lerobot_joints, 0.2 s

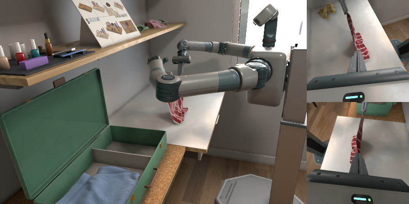R joints 88 38 -79 89 -62 79 -50, 629 -100 241, -16 57 -81, 98 18 -7, 2. L joints 92 54 -85 109 112 -64 143, 583 159 241, 5 -59 -80, -100 -3 -4, 2. Torso joints 689. Base. Camera -111 1386 738, 51 -77 -38, -85 -53 -7
{"right_j1.pos": 88.0, "right_j2.pos": 38.4, "right_j3.pos": -79.1, "right_j4.pos": 88.7, "right_j5.pos": -62.2, "right_j6.pos": 78.6, "right_j7.pos": -49.8, "right_grip.pos": 1, "left_j1.pos": 91.9, "left_j2.pos": 54.1, "left_j3.pos": -85.0, "left_j4.pos": 109.2, "left_j5.pos": 112.3, "left_j6.pos": -64.3, "left_j7.pos": 143.0, "left_grip.pos": 1, "t1.pos": 688.5, "forward.pos": 0.0, "left.pos": 0.0, "turn_left.pos": 0.0}

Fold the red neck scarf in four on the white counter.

{"right_j1.pos": 86.6, "right_j2.pos": 34.9, "right_j3.pos": -79.7, "right_j4.pos": 81.4, "right_j5.pos": -62.9, "right_j6.pos": 79.7, "right_j7.pos": -53.8, "right_grip.pos": 0, "left_j1.pos": 90.3, "left_j2.pos": 52.0, "left_j3.pos": -86.2, "left_j4.pos": 103.5, "left_j5.pos": 112.3, "left_j6.pos": -64.2, "left_j7.pos": 139.3, "left_grip.pos": 0, "t1.pos": 688.9, "forward.pos": 0.0, "left.pos": 0.0, "turn_left.pos": 0.0}
